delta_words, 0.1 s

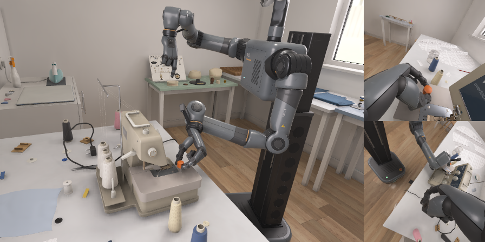R -59 189 1142, -28 83 49, 26 55 -79, 0, tips 35 77 95, 30 110 121, 6 40 65, -13 38 60. L 28 438 677, -59 64 -50, -73 -15 67, 5, tips 17 -31 123, 25 -62 125, 6 -45 64, -14 -43 56. Base. Camera 1312, 2 38 92, 100 -6 0

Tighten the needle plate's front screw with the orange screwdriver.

R right 0t500500500i500500500m500500500r500500500 L down 1 away 5 ccw 10 close 5t505478492i498523490m500500500r500500500 B500500500
